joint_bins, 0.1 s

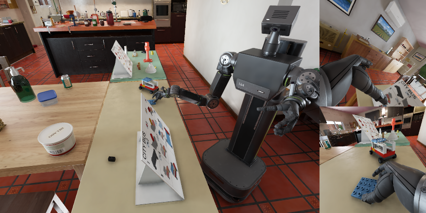R joints 10 2 29 106 -41 -71 103, 464 -522 788, 65 -35 -67, -48 -88 0, 36, tips 12 6 105, 12 73 105, 5 37 62, -8 34 55, -18 33 50. L joints 35 58 -20 142 18 -79 136, 515 233 1095, 81 -55 -23, -56 -83 1, 81, tips 13 10 103, 18 -89 104, 3 -89 105, -11 -90 102, -24 -88 86. Torso joints 636. Base. Camera 1058 364 1425, -49 -67 -55, -80 60 -1

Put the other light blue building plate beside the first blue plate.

129 129 128 124 127 130 130 115 128 128 128 128 128 128 128 128 128 128 128 128 128 128 128 128 128 128 128 128 128 128 255 128 128 128 128 128 128 128 128 128 128 128 128 128 128 128 128 128 128 128
